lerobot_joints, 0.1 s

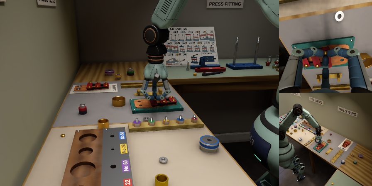R joints 26 29 113 7 31 -8, 388 -200 48, -1 0 -100, 92 -39 -1, 8, tips 0 -13 132, 11 6 131, -10 6 131. Torso joints 272. Base. Camera 336 659 379, 12 -93 -33, -99 -13 0
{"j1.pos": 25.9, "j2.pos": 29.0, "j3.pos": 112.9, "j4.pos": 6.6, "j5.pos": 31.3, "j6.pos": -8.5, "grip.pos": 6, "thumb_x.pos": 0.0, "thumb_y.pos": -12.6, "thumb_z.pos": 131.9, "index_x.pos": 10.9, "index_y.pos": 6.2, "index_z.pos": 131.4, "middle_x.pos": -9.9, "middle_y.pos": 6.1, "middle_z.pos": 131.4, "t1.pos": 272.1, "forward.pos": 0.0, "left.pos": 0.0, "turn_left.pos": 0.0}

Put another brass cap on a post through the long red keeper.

{"j1.pos": 26.1, "j2.pos": 30.2, "j3.pos": 112.4, "j4.pos": 6.4, "j5.pos": 30.2, "j6.pos": -8.6, "grip.pos": 0, "thumb_x.pos": 0.0, "thumb_y.pos": -6.1, "thumb_z.pos": 127.4, "index_x.pos": 2.4, "index_y.pos": 0.8, "index_z.pos": 124.9, "middle_x.pos": -1.4, "middle_y.pos": 1.0, "middle_z.pos": 125.0, "t1.pos": 272.1, "forward.pos": -0.1, "left.pos": -0.2, "turn_left.pos": 0.0}
